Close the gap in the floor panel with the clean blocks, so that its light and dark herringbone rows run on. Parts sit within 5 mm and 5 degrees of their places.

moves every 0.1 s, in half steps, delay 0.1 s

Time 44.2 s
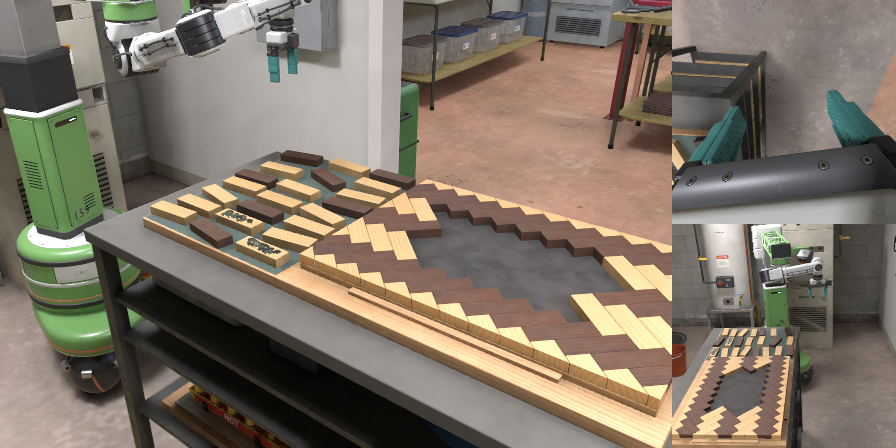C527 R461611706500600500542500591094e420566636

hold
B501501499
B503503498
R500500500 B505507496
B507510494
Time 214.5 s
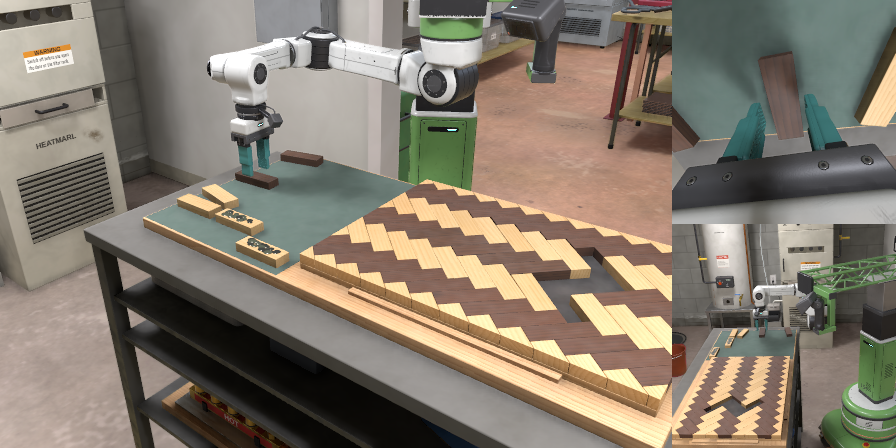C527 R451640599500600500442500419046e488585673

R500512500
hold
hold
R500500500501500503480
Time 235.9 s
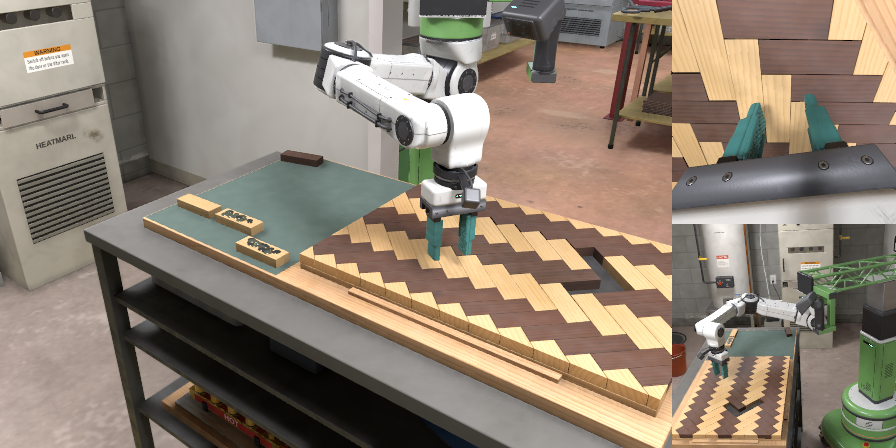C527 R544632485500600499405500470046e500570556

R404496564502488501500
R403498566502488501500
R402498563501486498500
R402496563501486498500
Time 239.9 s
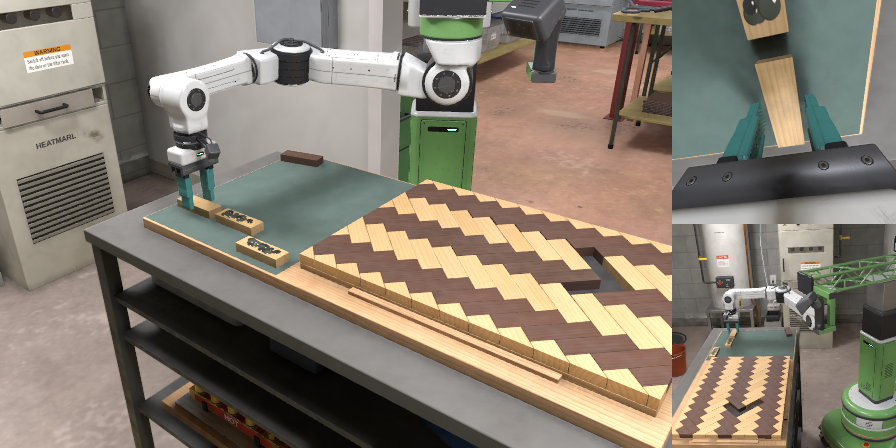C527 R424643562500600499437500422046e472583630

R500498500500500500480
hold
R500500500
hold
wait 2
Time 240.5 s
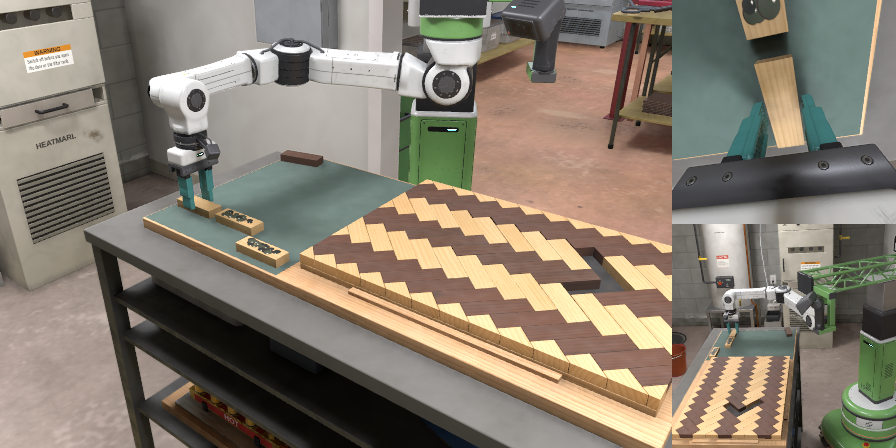C527 R424643562500600499437500422036e472583629

hold
hold
R500498500500500500492
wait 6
R500484500
R503466499
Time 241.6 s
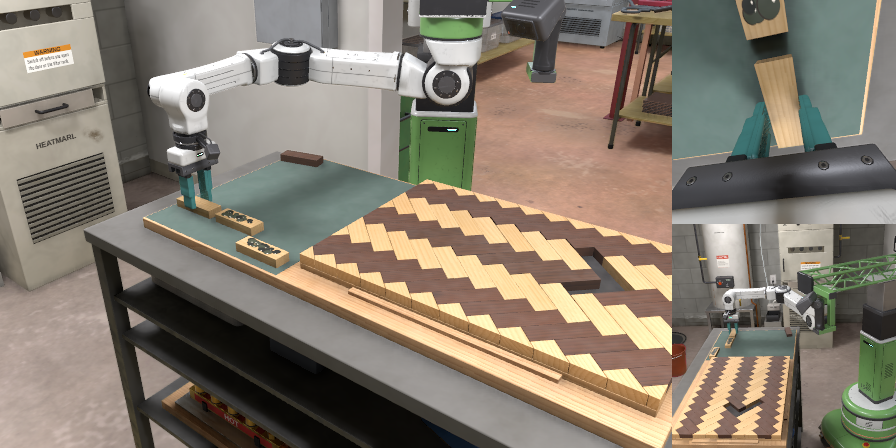C527 R424643562500600500437500422035e472583629

R512450495500502500500
R525446491500504500500
R550454479501506498500
R572468471501508498500
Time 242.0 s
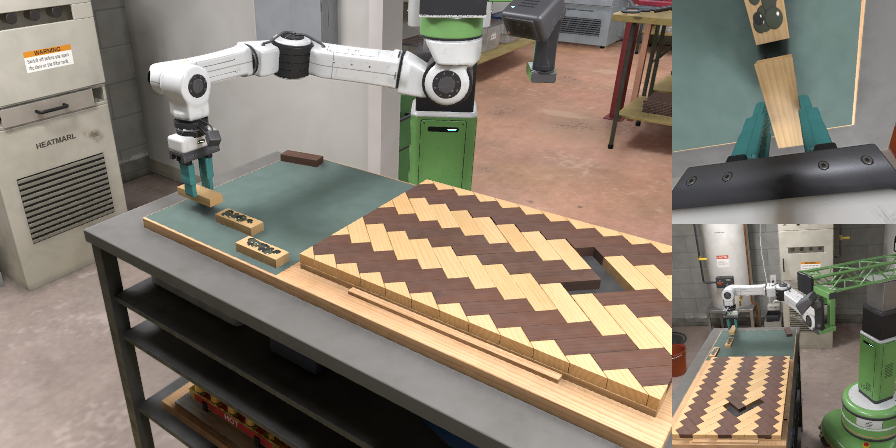C527 R426635561500600499436500423035e473578630

R593482462500510500500
R603490460500512500500
R607496457500512500500
R606498455501514498500
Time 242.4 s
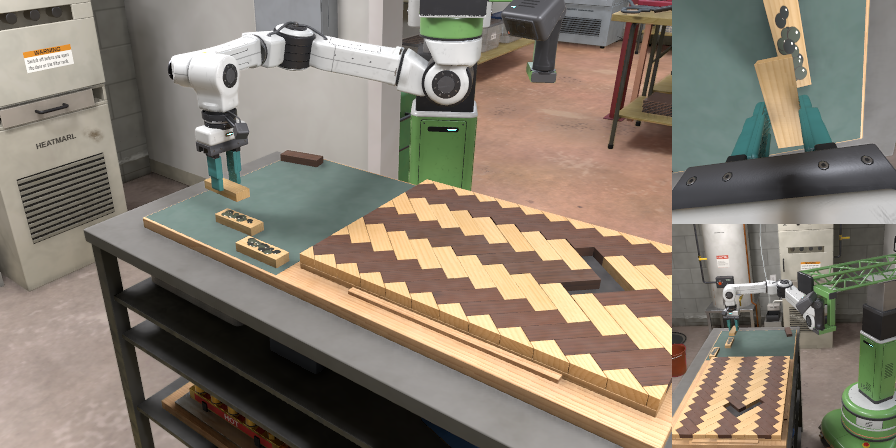C527 R444630554500600500431500428035e474574631

R606496455499514497500
R608496456498512499500
R607496457500512500500
R608496456500512500500
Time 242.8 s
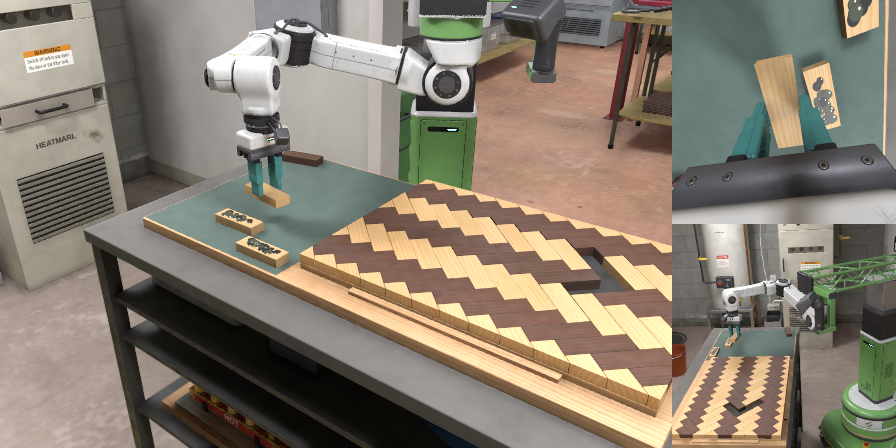C527 R469629544500600500424499435035e474570626

R605498457501514498500
R605498457501514498500
R605498457500512500500
R607498457498512499500
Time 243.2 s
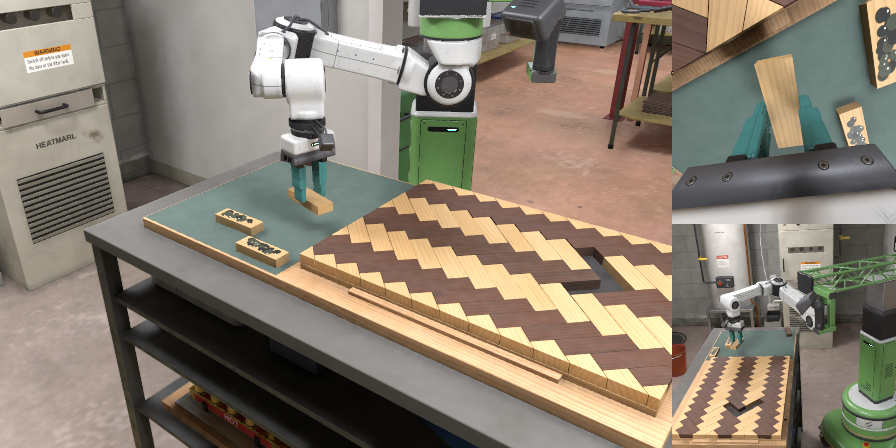C527 R488629536500600500418500442035e474568618

R607498457498512499500
R607498457500512500500
R605498457500512500500
R605500457500514500500
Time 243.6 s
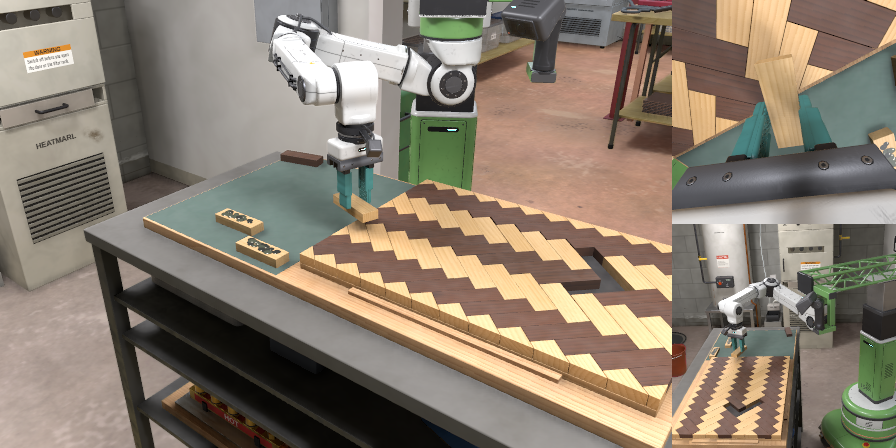C527 R510629528500600500414500449035e477565603

R605500457500514500500
R607500457500512500500
R607500457498512499500
R605500457498512499500
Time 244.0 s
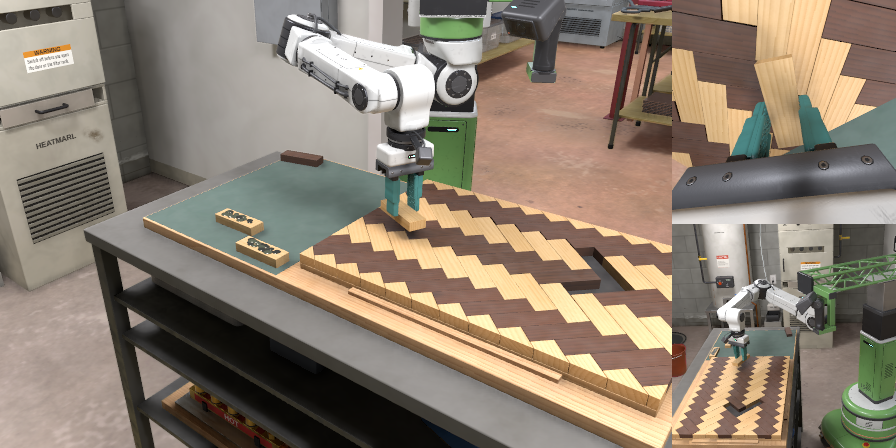C527 R533629519499600500409500458035e484562584

R605500457500514500500
R605502457500514500500
R607502457500512500500
R607502457498512499500
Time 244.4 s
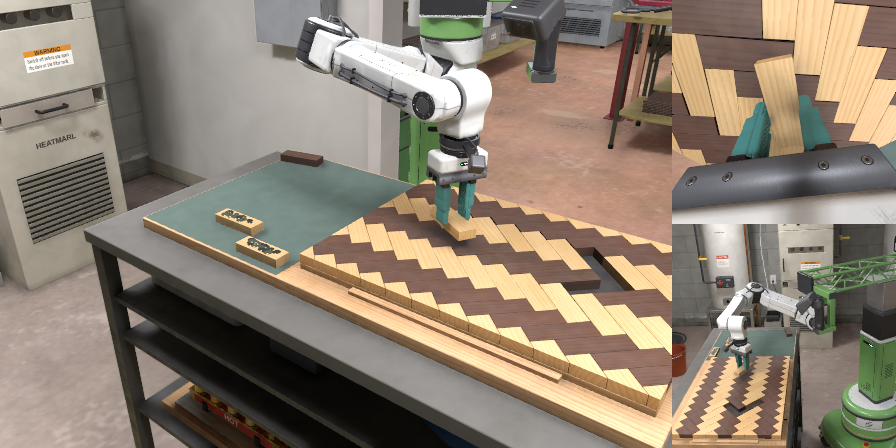C527 R555630510499600500406499467035e495561566

R607502457498512499500
R605502457498512499500
R605502457500512500500
R605502457500512500500
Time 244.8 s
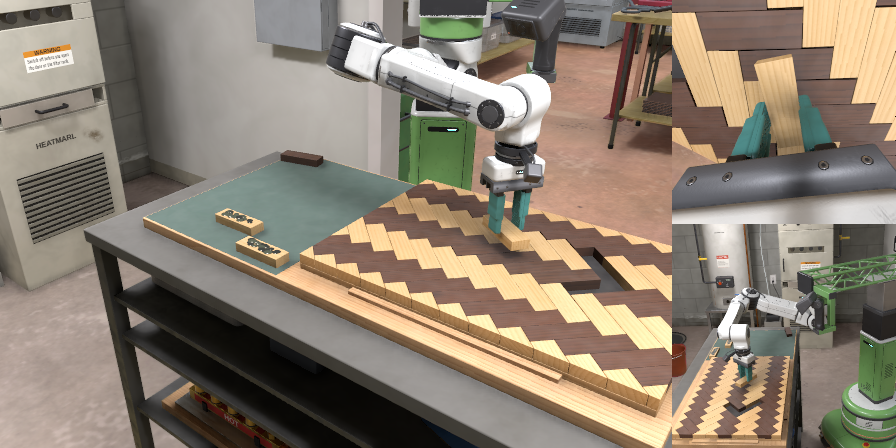C527 R577630501500600500403500475035e511562550

R607502457500512500500
R604504458498512499500
R592508463498512499500
R576512468498510499500
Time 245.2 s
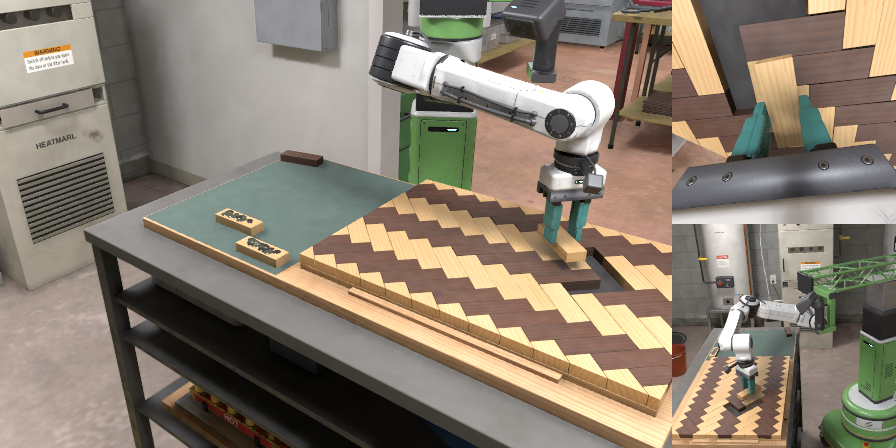C527 R599631492499600501401500484035e531564538

R553514478500506500500
R532514488500504500500
R513508493
hold
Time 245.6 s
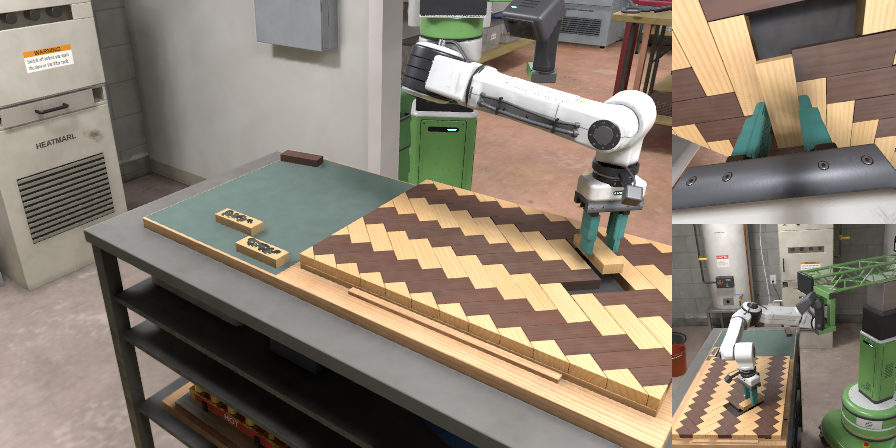C527 R611634487499600501401499489035e543567533

hold
R499500502
hold
R500500500498500499500
R498504499
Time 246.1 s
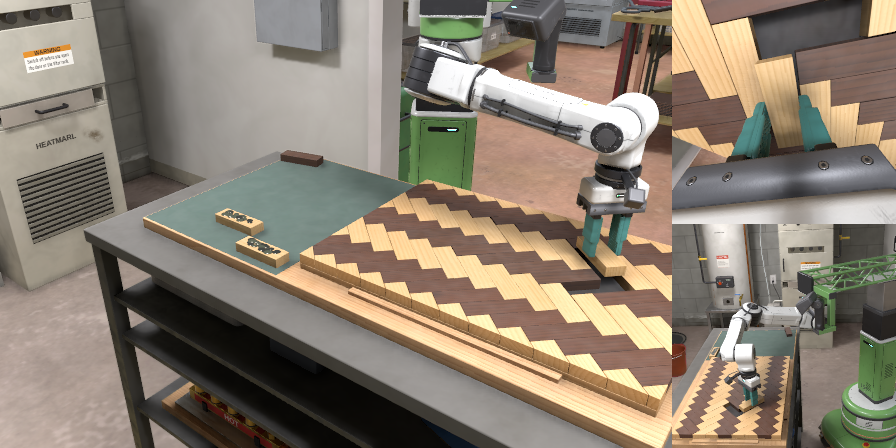C527 R612634487500600500401500490035e544568533

R496508498498502499500
R498514499
R499516502498500499500
R501516503
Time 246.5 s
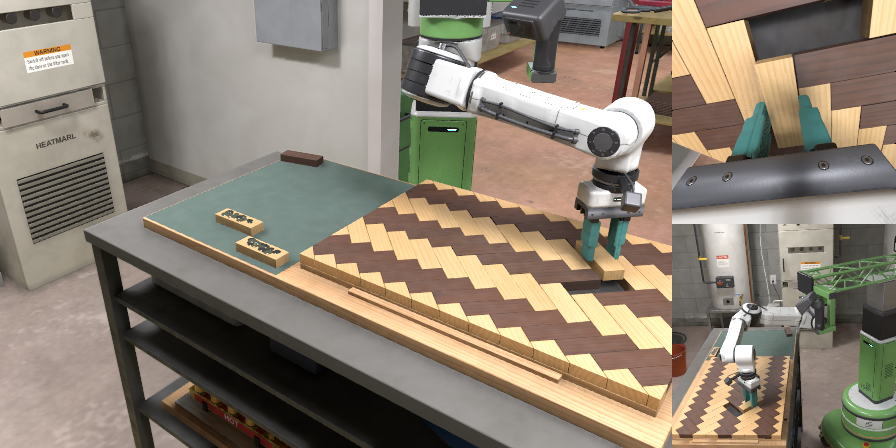C527 R611637487500600499400500490035e543568533

R501510503
R501506503
R501502503500500500512
hold
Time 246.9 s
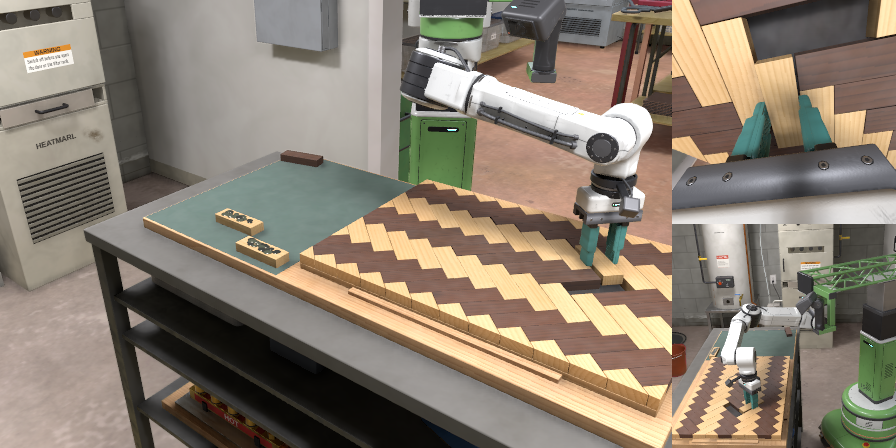C527 R611639487501600498400500490035e542569532

hold
hold
hold
hold
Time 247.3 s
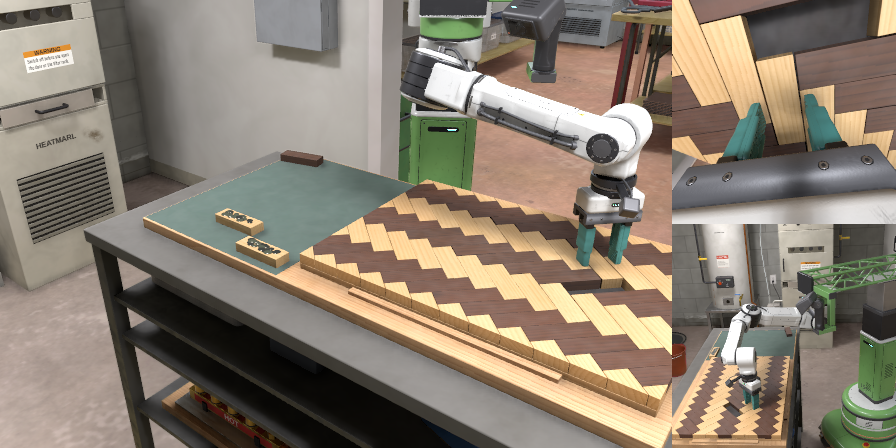C527 R611639487500600499400500490047e542570532

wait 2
R489488503500498500500
R475478509500496500500
R449476518500492500500
R427480526500490500500
R408486537500488500500
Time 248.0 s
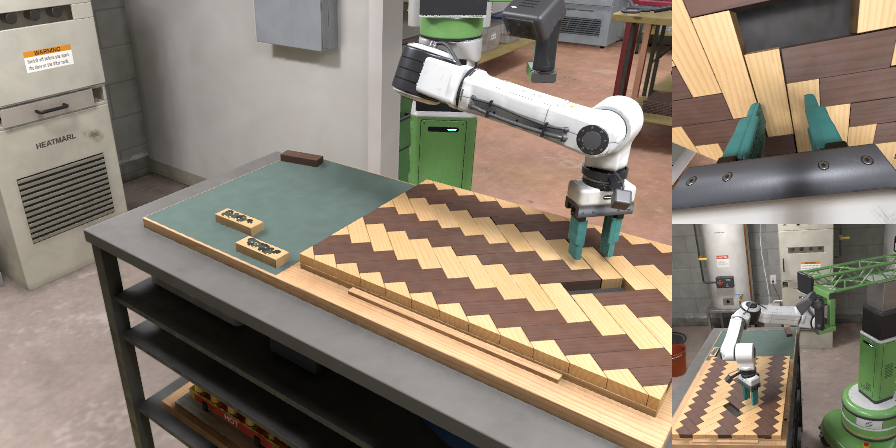C527 R606636489501600499401500487047e537567535

R399490544502484501500
R397494549502484501500
R398494554502484501500
R400492560500484500500
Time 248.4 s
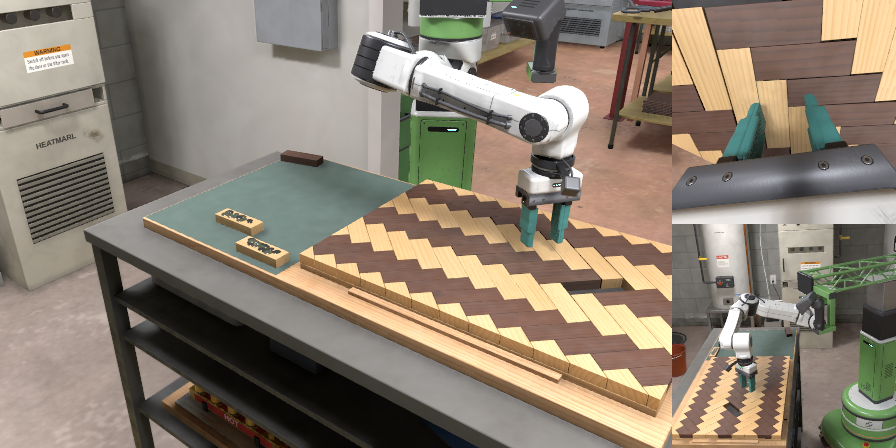C527 R586634497500600499403500477047e518564544

R403494562500484500500
R404494564502484501500
R407494568502484501500
R409494572502484501500
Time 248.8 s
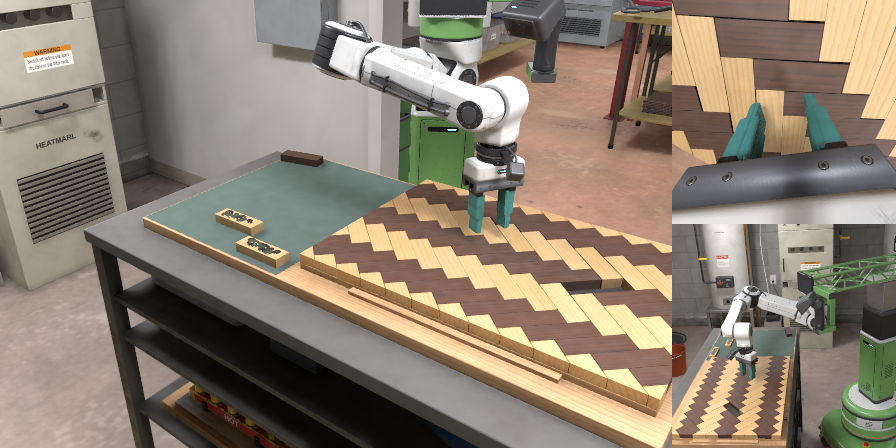C527 R566632510501600499406500466047e500562560

R412496575502484501500
R414496576502484501500
R416498580502484501500
R420498582500484500500
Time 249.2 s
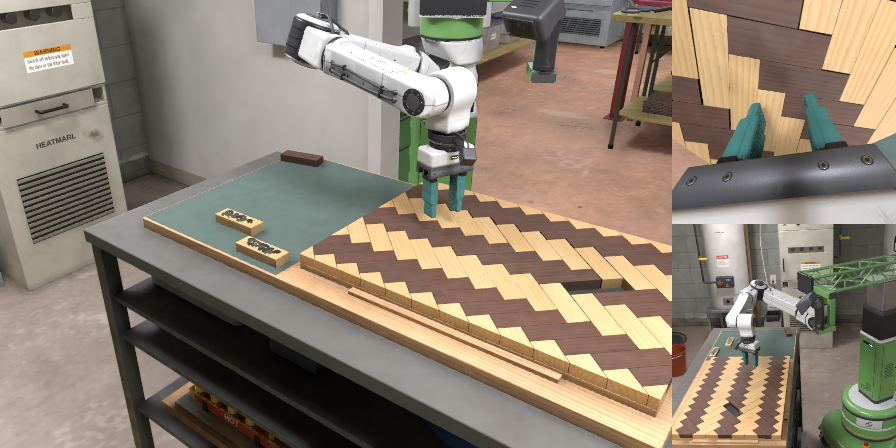C527 R547631525500600499411500455047e486561581

R422498583500484500500
R424498586502484501500
R426498587502484501500
R428500591502484501500
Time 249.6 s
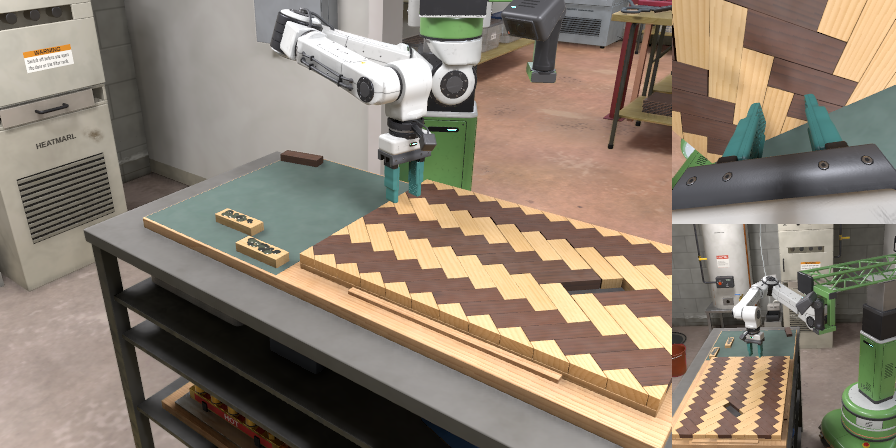C527 R530631542500600499417500445047e477562606

R430500592502484501500
R432500593502484501500
R434502594500484500500
R437502596500484500500
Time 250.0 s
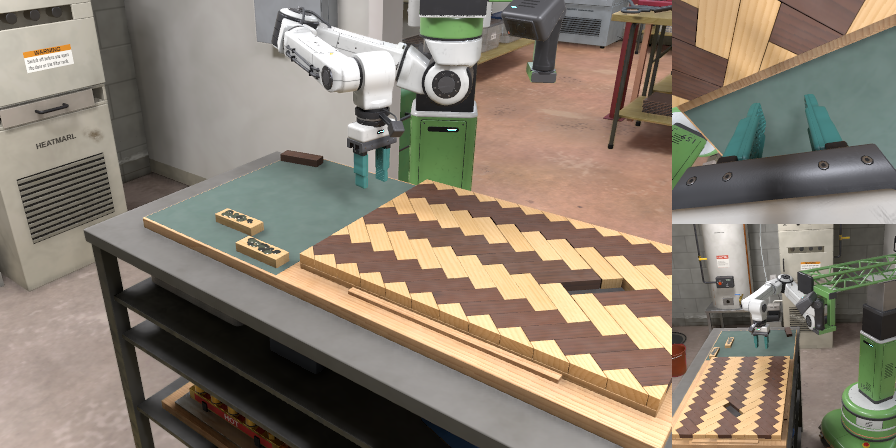C527 R515631561500600499424500435047e476566634

R438502598502484501500
R439502597502484501500
R440504599502484501500
R443504601502484501500
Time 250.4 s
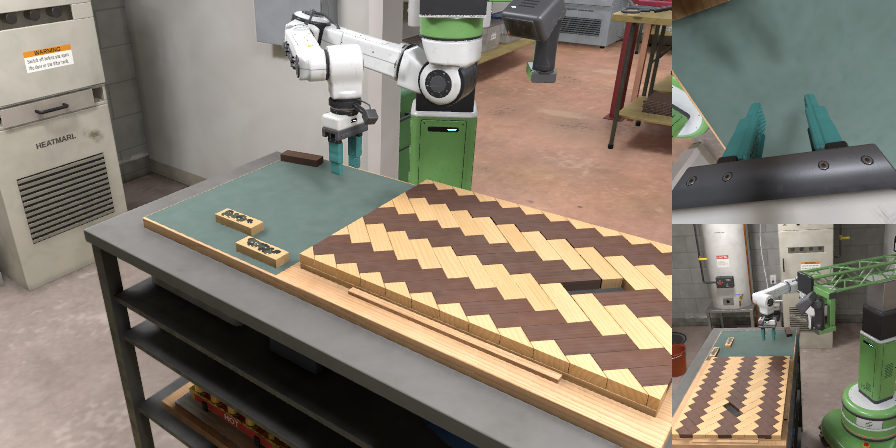C527 R502632581500600499432499427047e484572662

R446504600502484501500
R446506600502484501500
R448506601500482500500
R450506605500482500500
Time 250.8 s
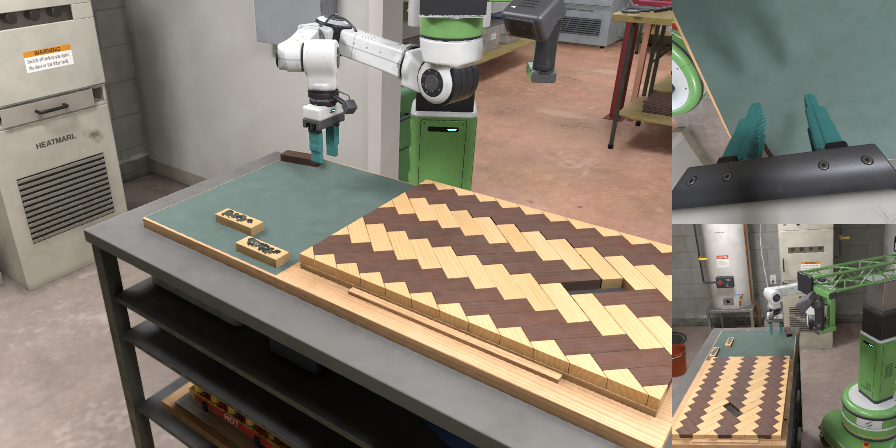C527 R489633605500600500442500419047e503580689

R451506603502484501500
R456510594502486501500
R463512582502488501500
R474514561502490501500
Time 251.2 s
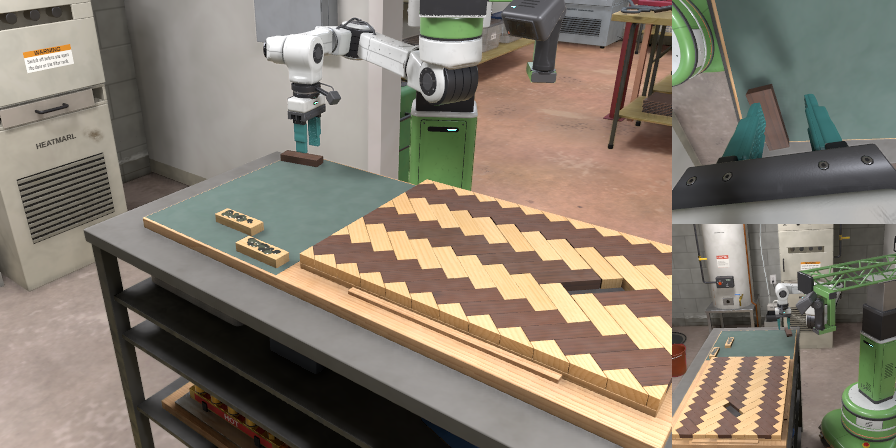C527 R480634623500600499450499413047e514584698

R484514539
R492510519500496500500
hold
R500500500
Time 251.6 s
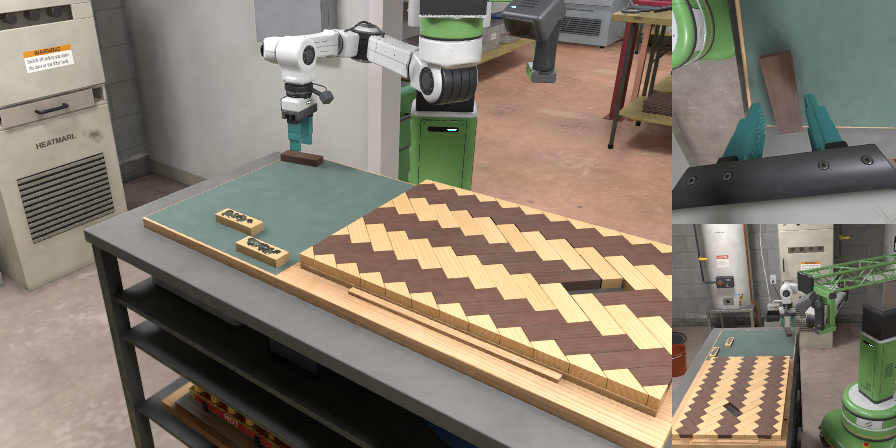C527 R476637632500600500454500411047e520587702

hold
hold
R499514497
R500530496503502499500
R500530496
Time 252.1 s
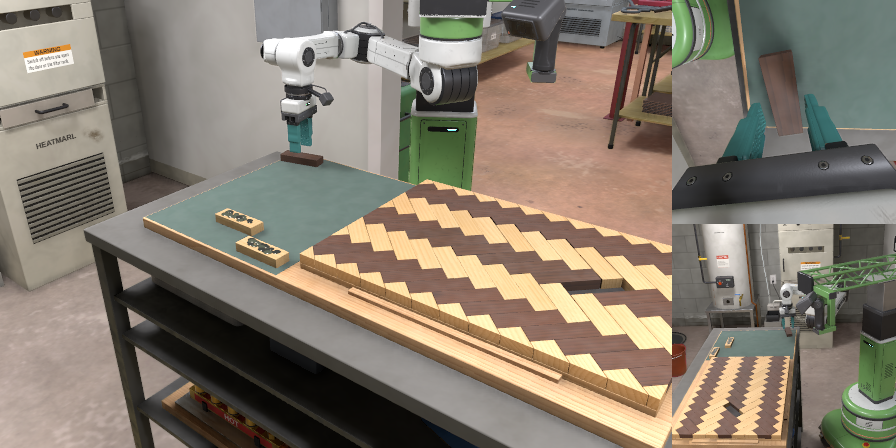C527 R476639632500600500455500411047e520587702

R500520500
R500510500
R500504500
hold
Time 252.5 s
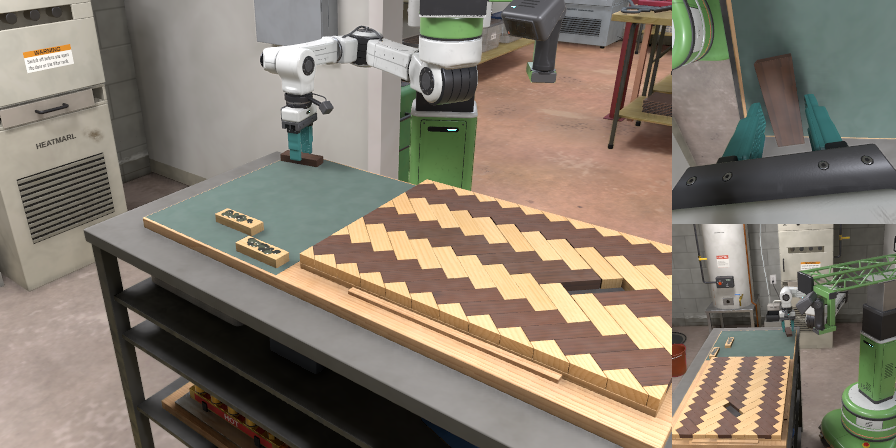C527 R476643632500600501454501411047e519590702

R500500500500500500480
hold
hold
hold
hold
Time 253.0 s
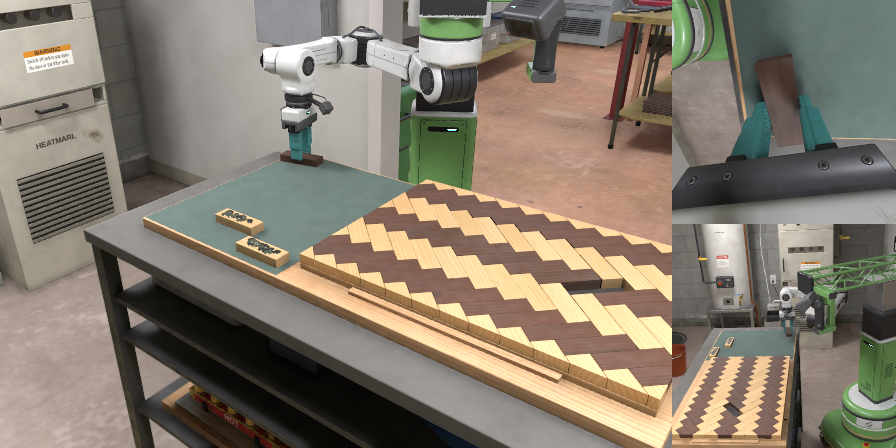C527 R476643632500600501454501411035e519590702

hold
R500500500500500500491
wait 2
R501482498
R504464493
R512448477500498500500
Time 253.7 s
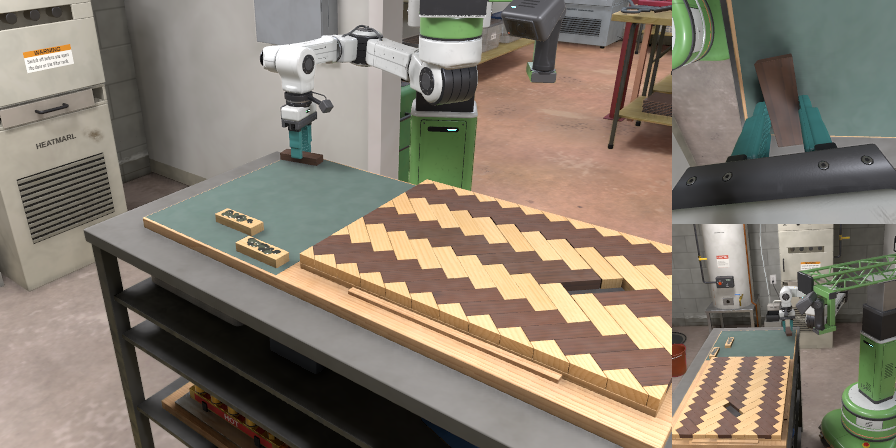C527 R476641632500600501454501411034e519589701

R521446457500494500500
R533456434500492500500
R542470414498492499500
R548482403498492499500
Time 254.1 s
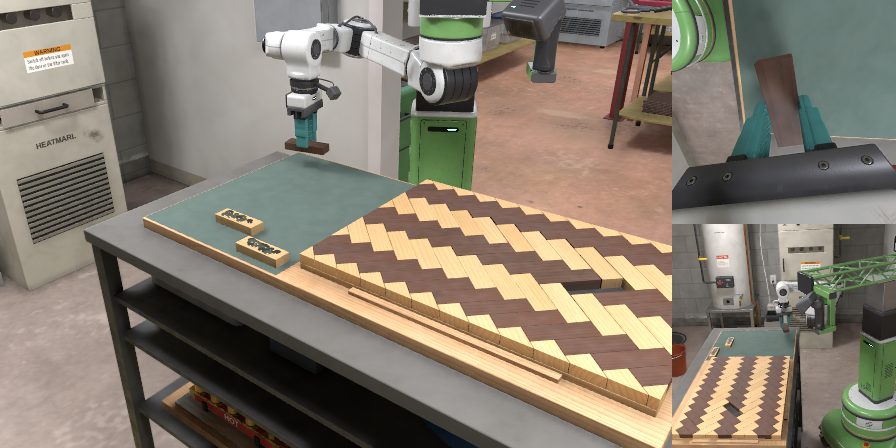C527 R481631621500600501458501409034e514582698

R552492399500492500500
R555496398500492500500
R555498398498490499500
R557498399498490499500
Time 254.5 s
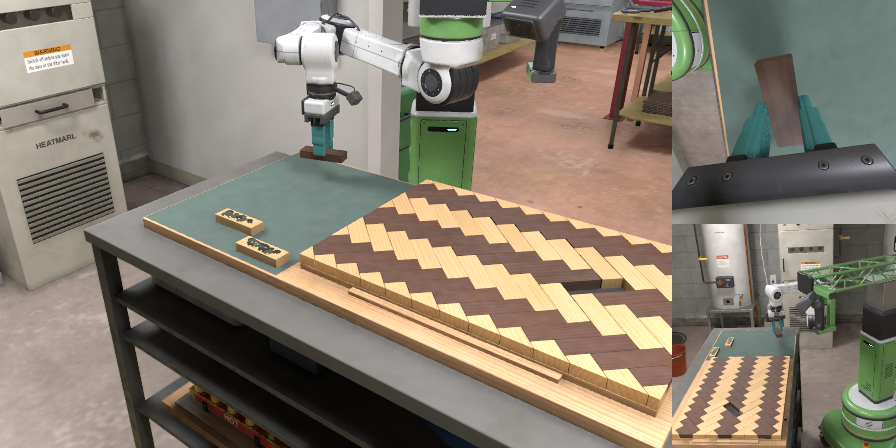C527 R492629600500600501463501407034e498577684

R557498399500490500500
R558496400500490500500
R558496400498492499500
R561498399498492499500
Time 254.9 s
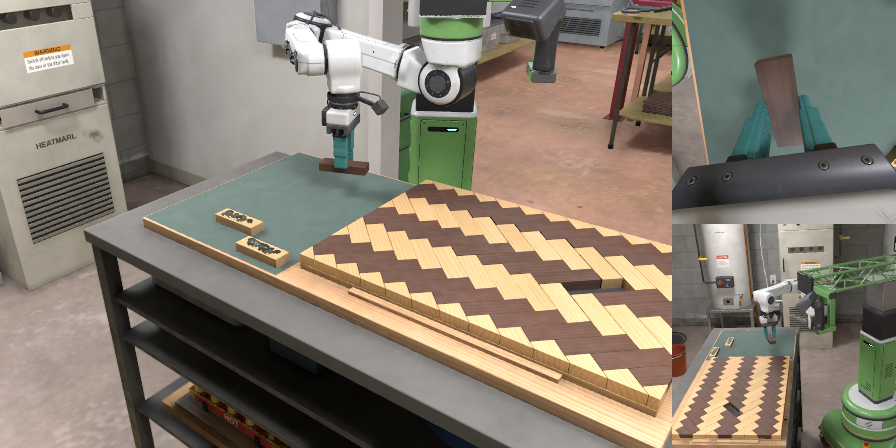C527 R504629579500600501470501405034e483572661

R562498402498490499500
R564498403498490499500
R563498404498490499500
R565498403500490500500
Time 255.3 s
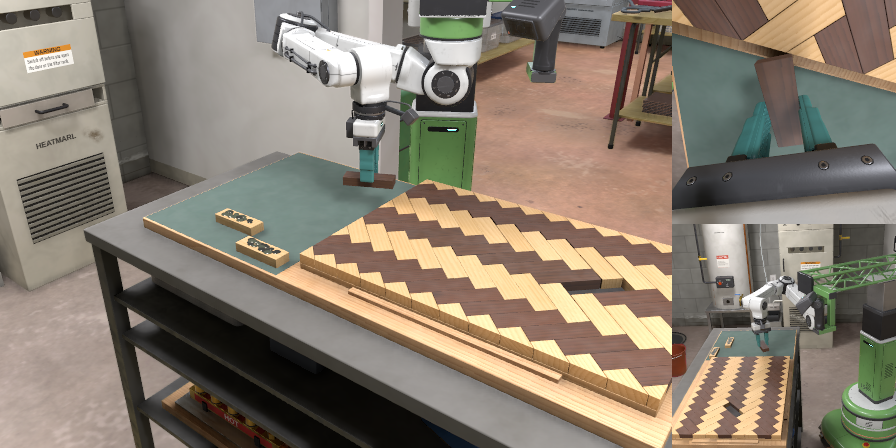C527 R518629559500600501476501403034e475569633

R567498404500492500500
R569500405497492501500
R570500408497490501500
R570500408500490500500
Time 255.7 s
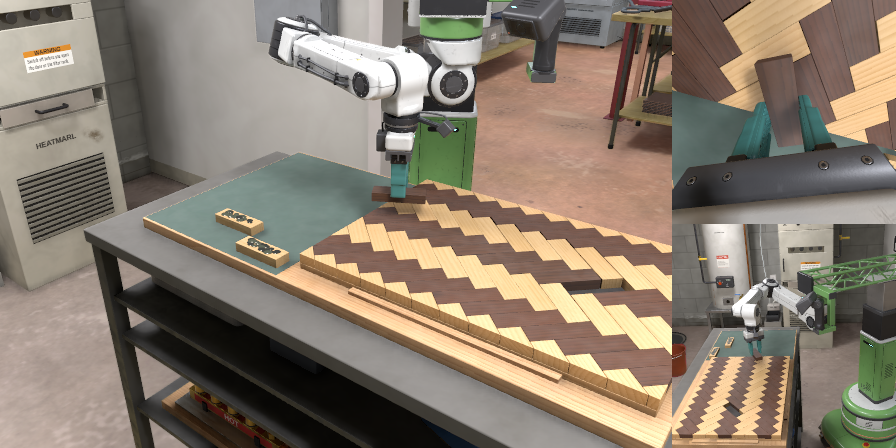C527 R532629539500600500482500402034e476566604

R572500409500490500500
R572500412498492499500
R574500413498492499500
R576502414498490499500
